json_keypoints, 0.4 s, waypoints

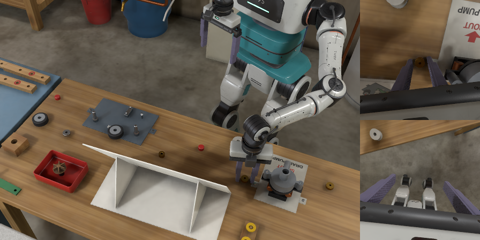R 373 6 1093, 0 0 -100, 0 -100 0, 128. L 595 343 868, 0 0 -100, -62 79 0, 38. Base. Camera 1295 717 2002, -48 -47 -74, -70 71 1
{"right": {"points": [373.2, 6.2, 1213.0, 373.6, 80.3, 1093.1, 373.3, -67.7, 1092.9]}, "left": {"points": [595.5, 343.0, 987.9, 577.5, 365.6, 867.9, 613.3, 320.0, 868.0]}, "base": [0.0, 0.0, 0.000]}

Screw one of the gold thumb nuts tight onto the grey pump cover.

{"right": {"points": [373.4, 6.4, 1213.0, 373.8, 80.5, 1093.0, 373.5, -67.5, 1092.9]}, "left": {"points": [595.5, 343.3, 986.8, 589.2, 350.7, 866.7, 601.6, 335.0, 866.8]}, "base": [0.2, -0.1, 0.000]}
